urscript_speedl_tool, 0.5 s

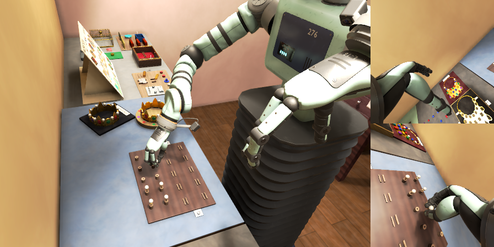R -56 581 558, 0 100 0, -68 0 -73, 3, tips 12 31 104, 20 46 105, 5 48 105. L 128 189 217, 0 100 0, 94 0 35, 81, tips 13 10 103, 18 -89 104, 3 -90 105. Base. Camera 651, 3 61 79, 100 -6 0

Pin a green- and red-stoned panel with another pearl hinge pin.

speedl(in_tool([-0.175, -0.127, -0.051, -0.05, 0.00, -0.41]), a=5) # right
rq_move(249) # right
set_thumb([0.000, 0.000, 0.000]) # right
set_index([0.000, 0.000, 0.000]) # right
set_middle([0.000, 0.000, 0.000]) # right
speedl(in_tool([0.001, 0.000, 0.000, 0.00, 0.00, 0.00]), a=5) # left
rq_move(0) # left
set_thumb([0.000, 0.000, 0.000]) # left
set_index([0.000, 0.000, 0.000]) # left
set_middle([0.000, 0.000, 0.000]) # left
set_base([0.000, 0.000, 0.000])
